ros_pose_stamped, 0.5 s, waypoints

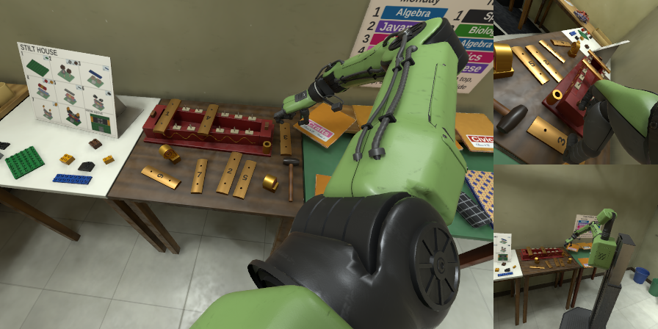R 405 -591 116, 8 -9 -99, 77 64 0, 31, tips 16 15 108, 16 78 108, 6 44 74, -10 40 66. Base. Head -46 53. Camera 102 -53 664, 42 -43 -80, -72 -70 0
pose: {position: {x: 0.4050, y: -0.5910, z: 0.1159}, orientation: {x: 0.424, y: 0.904, z: -0.025, w: 0.058}}
gripper: {position: 0.0305}
thumb: {thumb_x: 0.0158, thumb_y: 0.0155, thumb_z: 0.1078}
index: {index_x: 0.0161, index_y: 0.0784, index_z: 0.1082}
middle: {middle_x: 0.0060, middle_y: 0.0436, middle_z: 0.0743}
ring: {ring_x: -0.0100, ring_y: 0.0403, ring_z: 0.0660}
base: {forward: 0.0000, left: 0.0000, turn_left: 0.000}
head: {pan: -0.801, tilt: 0.920}

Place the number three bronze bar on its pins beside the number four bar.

pose: {position: {x: 0.4052, y: -0.5916, z: -0.0050}, orientation: {x: 0.424, y: 0.904, z: -0.025, w: 0.058}}
gripper: {position: 0.0303}
thumb: {thumb_x: 0.0159, thumb_y: 0.0154, thumb_z: 0.1073}
index: {index_x: 0.0167, index_y: 0.0775, index_z: 0.1077}
middle: {middle_x: 0.0060, middle_y: 0.0438, middle_z: 0.0738}
ring: {ring_x: -0.0100, ring_y: 0.0397, ring_z: 0.0653}
